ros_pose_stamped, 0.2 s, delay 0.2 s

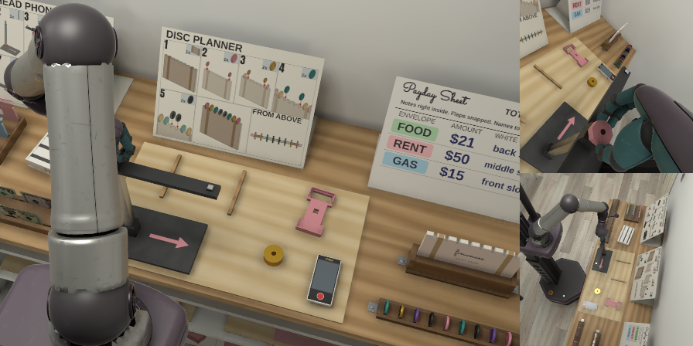R 450 176 332, 0 -1 -100, 12 -99 1, 25, tips 9 25 124, 25 65 125, 6 66 124, -10 43 56, -22 42 51. Base. Camera -233 -294 1359, 57 13 -81, 27 -96 3
pose: {position: {x: 0.4503, y: 0.1761, z: 0.3317}, orientation: {x: 0.998, y: 0.061, z: -0.003, w: 0.003}}
gripper: {position: 0.0254}
thumb: {thumb_x: 0.0091, thumb_y: 0.0252, thumb_z: 0.1235}
index: {index_x: 0.0245, index_y: 0.0654, index_z: 0.1251}
middle: {middle_x: 0.0058, middle_y: 0.0658, middle_z: 0.1244}
ring: {ring_x: -0.0101, ring_y: 0.0430, ring_z: 0.0556}
little: {little_x: -0.0220, little_y: 0.0422, little_z: 0.0509}
base: {forward: 0.0000, left: 0.0000, turn_left: 0.000}

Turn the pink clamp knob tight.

pose: {position: {x: 0.4516, y: 0.1766, z: 0.3319}, orientation: {x: 0.992, y: 0.125, z: -0.003, w: -0.001}}
gripper: {position: 0.0298}
thumb: {thumb_x: 0.0085, thumb_y: 0.0217, thumb_z: 0.1237}
index: {index_x: 0.0246, index_y: 0.0689, index_z: 0.1253}
middle: {middle_x: 0.0059, middle_y: 0.0689, middle_z: 0.1245}
ring: {ring_x: -0.0102, ring_y: 0.0433, ring_z: 0.0553}
little: {little_x: -0.0217, little_y: 0.0422, little_z: 0.0510}
base: {forward: -0.0001, left: 0.0000, turn_left: 0.000}
